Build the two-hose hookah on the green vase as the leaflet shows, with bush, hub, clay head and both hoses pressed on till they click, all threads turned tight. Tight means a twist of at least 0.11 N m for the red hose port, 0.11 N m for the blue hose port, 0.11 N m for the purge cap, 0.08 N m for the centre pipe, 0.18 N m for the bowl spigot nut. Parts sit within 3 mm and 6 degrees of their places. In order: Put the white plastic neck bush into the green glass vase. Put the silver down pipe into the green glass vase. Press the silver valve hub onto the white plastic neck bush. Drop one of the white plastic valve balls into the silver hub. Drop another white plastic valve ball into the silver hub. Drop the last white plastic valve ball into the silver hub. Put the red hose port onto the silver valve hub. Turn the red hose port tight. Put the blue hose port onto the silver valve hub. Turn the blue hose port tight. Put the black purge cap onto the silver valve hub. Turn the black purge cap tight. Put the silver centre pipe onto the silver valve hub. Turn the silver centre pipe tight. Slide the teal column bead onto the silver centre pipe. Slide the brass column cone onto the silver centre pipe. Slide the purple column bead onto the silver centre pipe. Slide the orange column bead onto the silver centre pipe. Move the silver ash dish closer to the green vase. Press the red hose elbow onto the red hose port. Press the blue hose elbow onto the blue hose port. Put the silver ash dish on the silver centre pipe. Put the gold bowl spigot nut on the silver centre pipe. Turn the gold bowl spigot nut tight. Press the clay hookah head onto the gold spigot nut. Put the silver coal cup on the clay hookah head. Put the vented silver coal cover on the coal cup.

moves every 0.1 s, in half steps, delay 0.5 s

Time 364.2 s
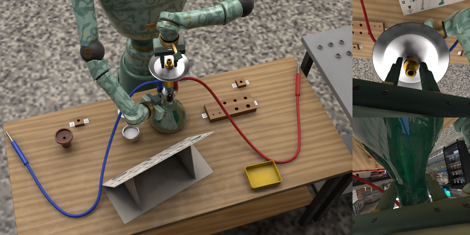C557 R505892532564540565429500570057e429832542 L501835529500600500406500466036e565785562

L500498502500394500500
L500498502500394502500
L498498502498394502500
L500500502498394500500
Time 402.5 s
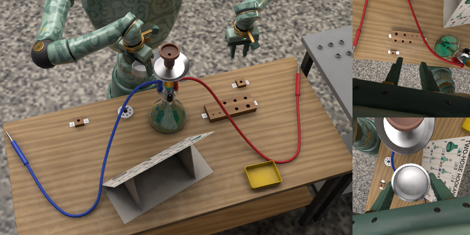C557 R479809512518598505568492427071e403778497 L566827536500600500402500482036e602781598

R539528526507522493500
R515526510504510496500
R504516504
hold
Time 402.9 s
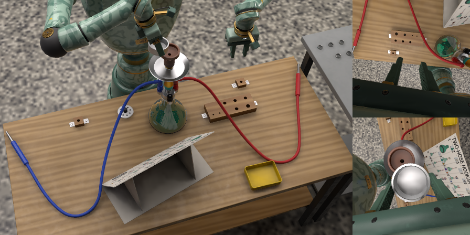C557 R497801526529596504525497403071e418770497 L566827536500600500402500482036e602781598

hold
hold
R492502501
R486506500502500498500
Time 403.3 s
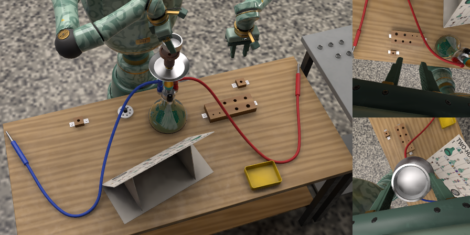C557 R504807531534594504511500401071e423773497 L566827536500600500402500482036e602781598

R488508499
R492508501
R498508500
R500508500
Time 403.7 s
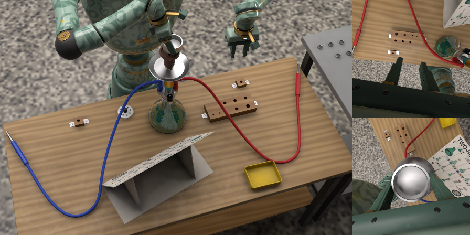C557 R504807531534594504511500401071e422773497 L566827536500600500402500482036e602781598

R500508502
R498508502
R498506500
R500506500
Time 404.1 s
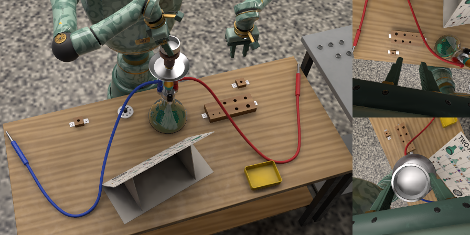C557 R502809531535594505511501401071e420776497 L566827536500600500402500482036e602781598

R500506500
hold
R498500502
hold
